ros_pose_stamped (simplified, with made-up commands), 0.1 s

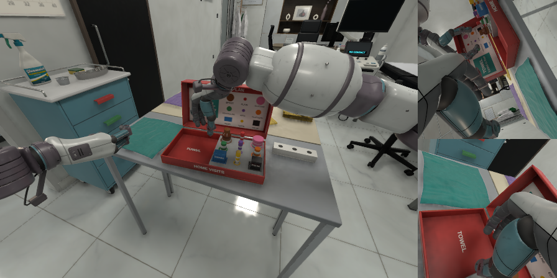R 763 -47 134, -2 -2 -100, 90 43 -3, 52, tips 21 22 153, 30 94 154, 5 95 154. L 733 257 140, 97 5 -23, -6 100 -3, 52, tips 21 -22 153, 30 -94 155, 6 -94 154. Base. Head -6 36. Camera 266 -9 440, 80 -9 -59, -11 -99 0
right_pose: {position: {x: 0.7634, y: -0.0467, z: 0.1336}, orientation: {x: -0.536, y: -0.844, z: 0.014, w: 0.002}}
right_gripper: {position: 0.0517}
right_thumb: {thumb_x: 0.0209, thumb_y: 0.0224, thumb_z: 0.1530}
right_index: {index_x: 0.0299, index_y: 0.0943, index_z: 0.1545}
right_middle: {middle_x: 0.0054, middle_y: 0.0947, middle_z: 0.1543}
left_pose: {position: {x: 0.7325, y: 0.2571, z: 0.1404}, orientation: {x: -0.035, y: 0.785, z: 0.007, w: 0.619}}
left_gripper: {position: 0.0516}
left_thumb: {thumb_x: 0.0214, thumb_y: -0.0219, thumb_z: 0.1530}
left_index: {index_x: 0.0297, index_y: -0.0937, index_z: 0.1546}
left_middle: {middle_x: 0.0060, middle_y: -0.0940, middle_z: 0.1542}
base: {forward: 0.0000, left: 0.0000, turn_left: 0.000}
head: {pan: -0.106, tilt: 0.630}

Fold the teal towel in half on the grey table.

right_pose: {position: {x: 0.7744, y: -0.0181, z: 0.1354}, orientation: {x: -0.576, y: -0.817, z: 0.013, w: -0.002}}
right_gripper: {position: 0.0518}
right_thumb: {thumb_x: 0.0210, thumb_y: 0.0222, thumb_z: 0.1530}
right_index: {index_x: 0.0298, index_y: 0.0936, index_z: 0.1544}
right_middle: {middle_x: 0.0054, middle_y: 0.0939, middle_z: 0.1542}
left_pose: {position: {x: 0.7490, y: 0.2571, z: 0.1281}, orientation: {x: -0.095, y: 0.823, z: -0.001, w: 0.560}}
left_gripper: {position: 0.0520}
left_thumb: {thumb_x: 0.0216, thumb_y: -0.0221, thumb_z: 0.1531}
left_index: {index_x: 0.0297, index_y: -0.0939, index_z: 0.1546}
left_middle: {middle_x: 0.0060, middle_y: -0.0942, middle_z: 0.1543}
base: {forward: 0.0000, left: -0.0002, turn_left: 0.000}
